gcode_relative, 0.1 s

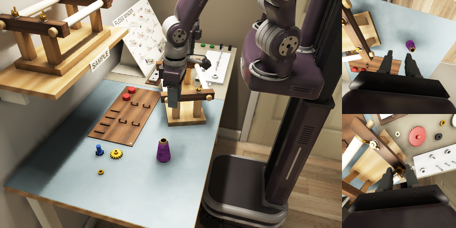R 374 -44 164, 1 0 -100, -15 -99 0, 35. L 338 349 199, 0 0 -100, 0 100 0, 36. Base. Camera 177 1026 700, 19 -76 -63, -97 -26 1

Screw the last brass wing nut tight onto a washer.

T1 G91 G1 X-0.1 Y0.3 Z-1.7 A0.0 B0.0 C0.0 S25.1
